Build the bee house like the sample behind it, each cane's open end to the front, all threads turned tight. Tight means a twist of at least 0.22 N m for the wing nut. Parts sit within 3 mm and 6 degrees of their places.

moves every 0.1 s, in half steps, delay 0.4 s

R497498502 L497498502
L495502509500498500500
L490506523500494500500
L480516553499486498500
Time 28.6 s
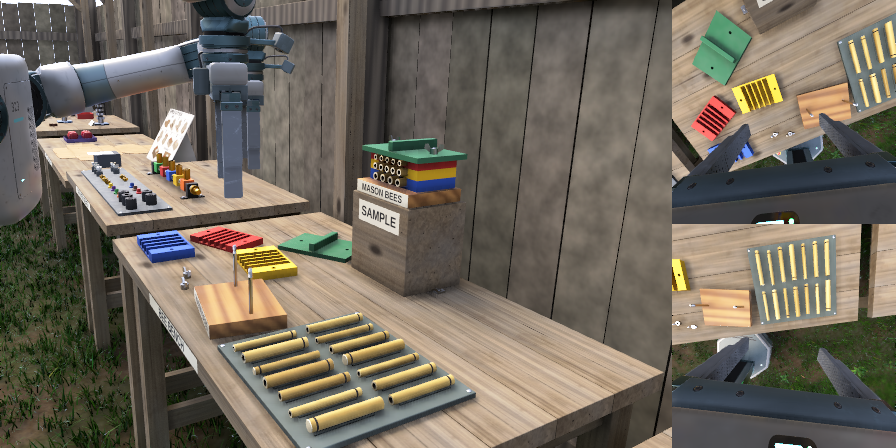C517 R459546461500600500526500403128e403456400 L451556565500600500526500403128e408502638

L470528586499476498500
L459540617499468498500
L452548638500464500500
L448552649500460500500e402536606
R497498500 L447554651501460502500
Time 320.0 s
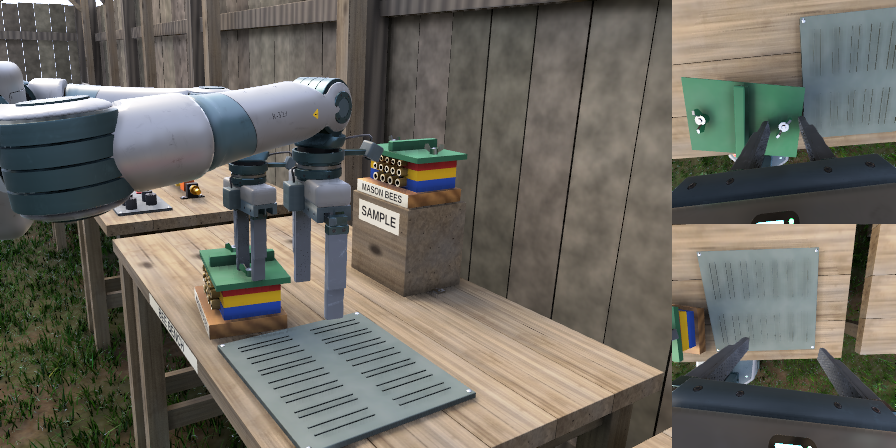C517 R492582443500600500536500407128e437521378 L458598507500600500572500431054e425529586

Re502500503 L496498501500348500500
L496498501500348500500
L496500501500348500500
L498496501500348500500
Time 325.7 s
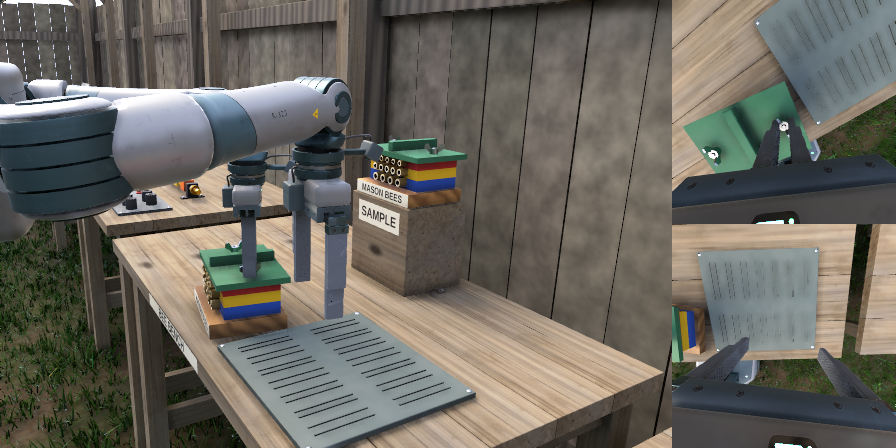C517 R492582443500600500536500407128e437521378 L458598507500600500509500400016e425529585

L498498501500500500500
hold
hold
L498498501500496500500
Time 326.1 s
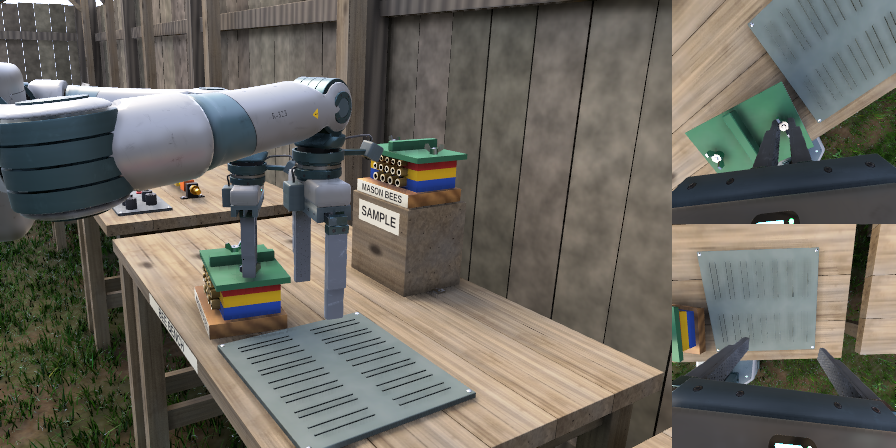C517 R492582443500600500536500407128e437521378 L458598507500600500502500400016e425529586

hold
L498498501500498500526
hold
hold
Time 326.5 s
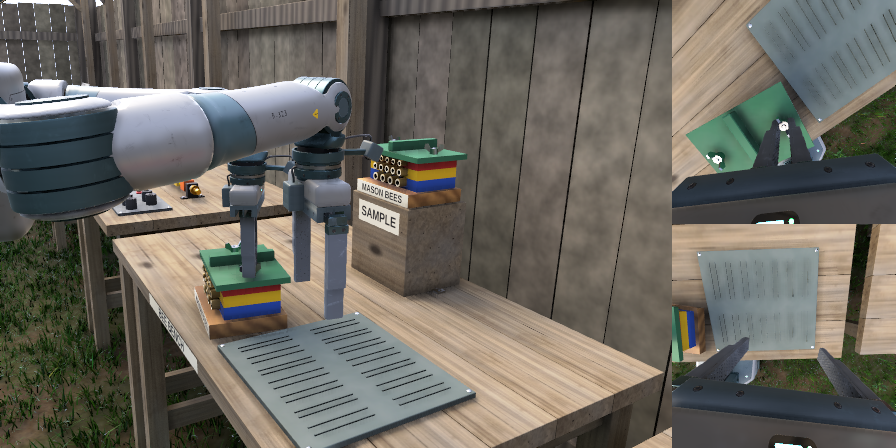C517 R492582443500600500536500407128e437521378 L458598507500600501503501400016e425529585

L496492501499500498500
L496482501
L496466501
L497454502
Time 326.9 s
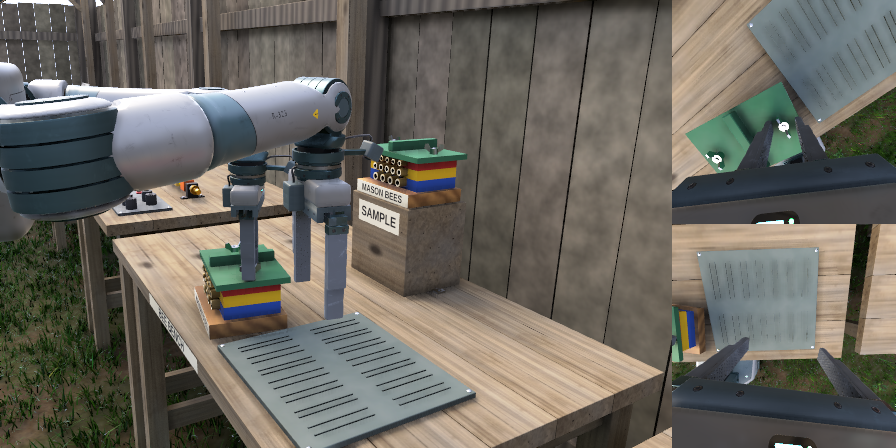C517 R492582443500600500536500407128e437521378 L458599507500600501503501400042e425529585

L495458514
L492468529
L488476563
L484476598
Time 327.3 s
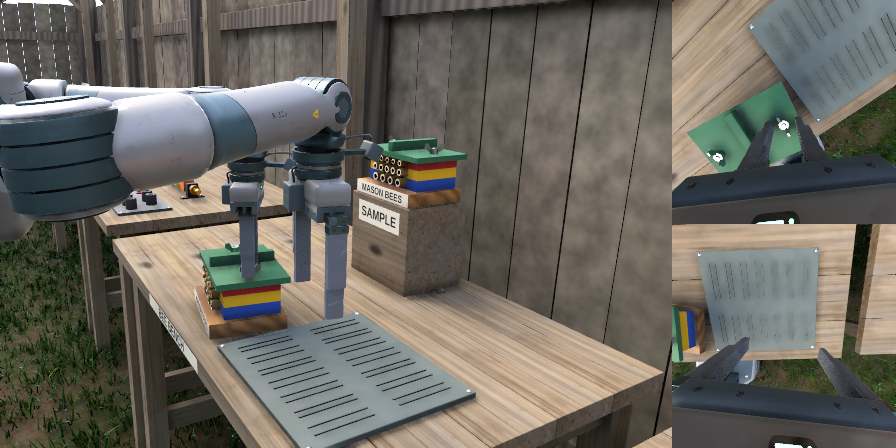C517 R492582443500600500536500407128e437521378 L458596507501600500503500400042e425527586

L480472631
L477468651
L475466661
L473466662
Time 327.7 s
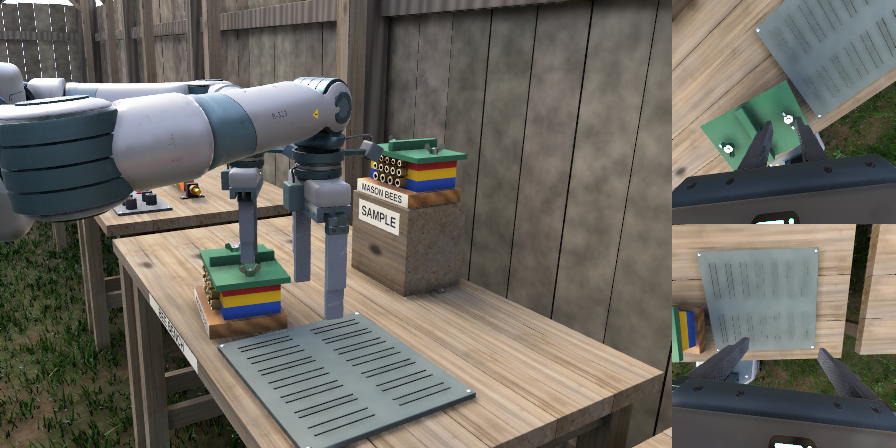C517 R492582443500600500536500407128e437521378 L457590512501600500503500400042e424524594

L474464664
L474466664
L473466665
L473466665
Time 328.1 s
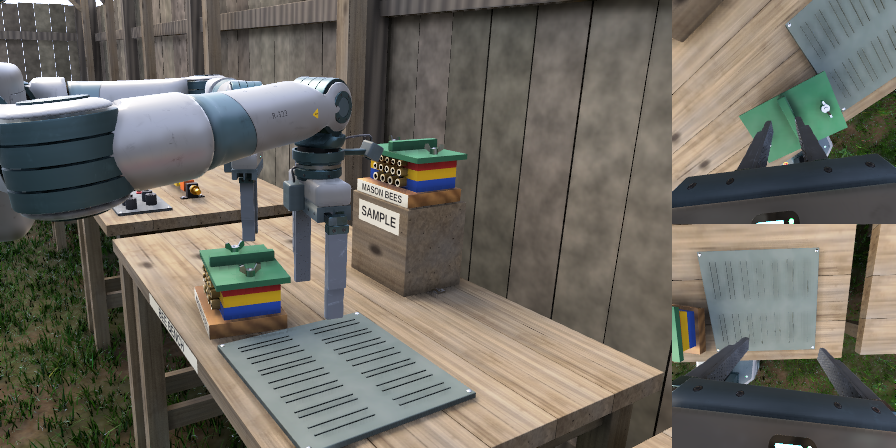C517 R492582443500600500536500407128e437521378 L454586536501600500503500400042e415522616

L474466659
L476468649
L478474623
L485480592e447490546
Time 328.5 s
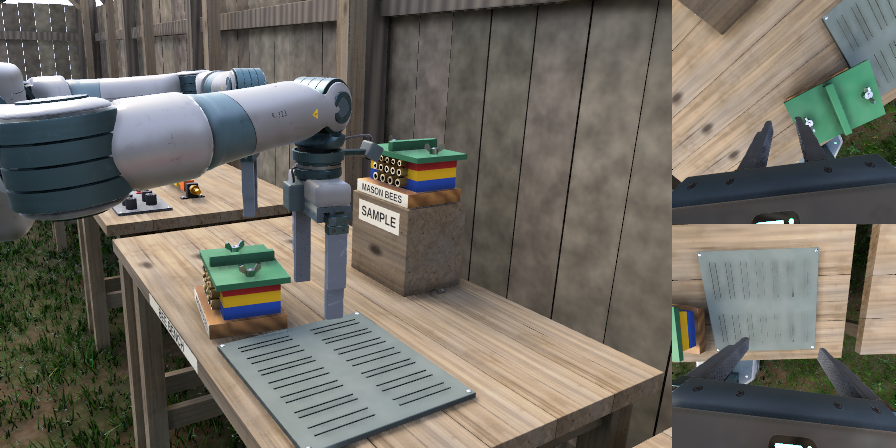C517 R492582443500600500536500407128e437521378 L451580562501600500503500400042e401520636

L490488556
L495492529
hold
hold
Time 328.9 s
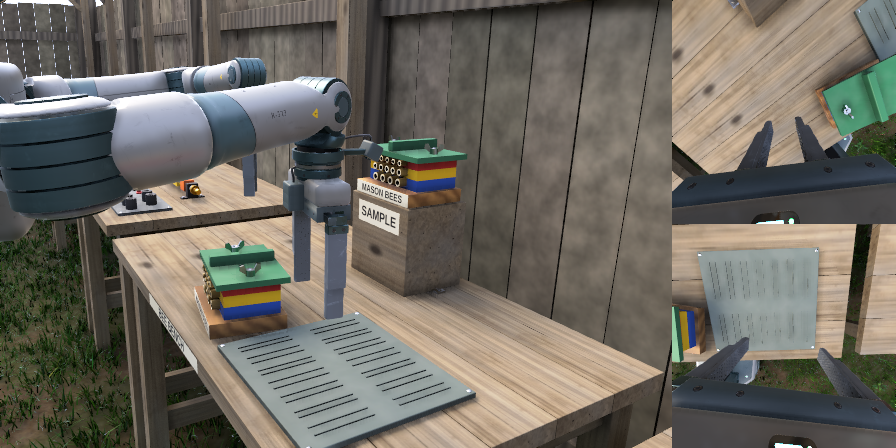C517 R492582443500600500536500407128e437521378 L447576585501600499503499400042e389519648

hold
hold
hold
hold
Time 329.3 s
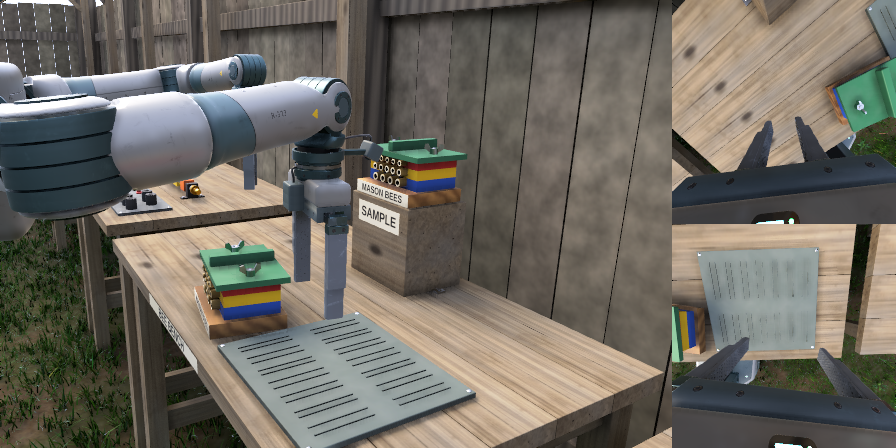C517 R492582443500600500536500407128e437521378 L447575590500600500503500400042e387518650

hold
hold
hold
hold
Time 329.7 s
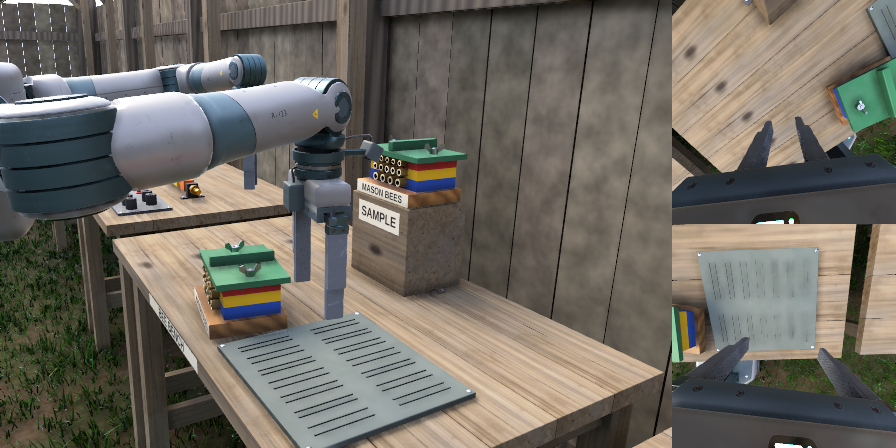C517 R492582443500600500536500407128e437521378 L447575590500600500503500400042e387518650

hold
hold
hold
hold
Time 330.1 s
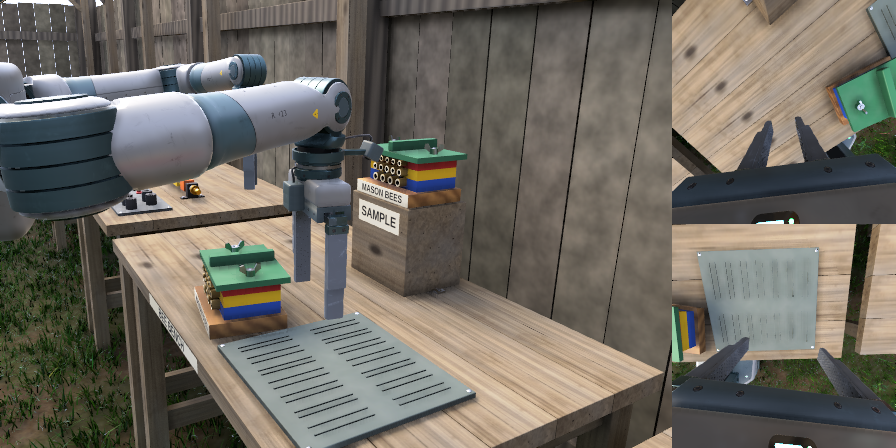C517 R492582443500600500536500407128e437521378 L447575590500600500503500400042e387518650

done
